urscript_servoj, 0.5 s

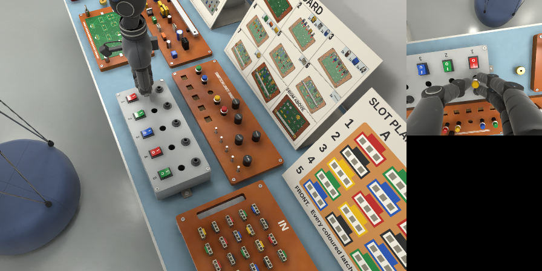R joints -25 131 17 125 -56 21 76, 589 -438 87, 0 0 -100, 31 95 0, 9, tips 0 -17 176, 15 13 178, -15 15 178. Torso joints 566. Base. Camera 393 -1055 779, 29 48 -83, 85 -52 1
servoj([-0.4448, 2.2907, 0.3005, 2.1883, -0.9831, 0.3697, 1.3184])
rq_move(240)
set_thumb([0.000, -0.017, 0.176])
set_index([0.015, 0.013, 0.178])
set_middle([-0.015, 0.015, 0.178])
set_torso([0.566])
set_base([0.000, 0.000, 0.0000])

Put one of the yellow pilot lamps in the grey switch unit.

servoj([-0.4818, 2.3396, 0.3146, 2.1777, -0.9951, 0.3785, 1.3369])
rq_move(255)
set_thumb([0.000, -0.014, 0.175])
set_index([0.015, 0.012, 0.177])
set_middle([-0.015, 0.013, 0.177])
set_base([0.000, 0.000, 0.0005])
